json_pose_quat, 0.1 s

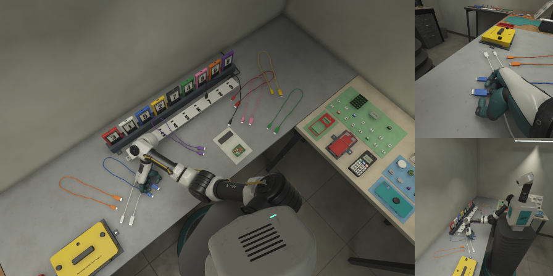R 424 -23 -1, -52 7 -85, 13 99 0, 17, tips 17 25 106, 17 69 108, 6 44 74, -10 40 66, -22 39 60. Base. Camera 104 18 1143, 22 -31 -93, -81 -59 1
{"arm": {"position": [0.424, -0.023, -0.001], "rotation": [0.275, -0.062, -0.959, -0.017], "gripper": 0.017, "thumb": [0.017, 0.025, 0.106], "index": [0.017, 0.069, 0.108], "middle": [0.006, 0.044, 0.074], "ring": [-0.010, 0.040, 0.066], "little": [-0.022, 0.039, 0.060]}, "base": [0.000, 0.000, 0.000]}

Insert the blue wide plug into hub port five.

{"arm": {"position": [0.424, -0.023, -0.004], "gripper": 0.016, "thumb": [0.016, 0.025, 0.107], "ring": [-0.010, 0.040, 0.065]}}
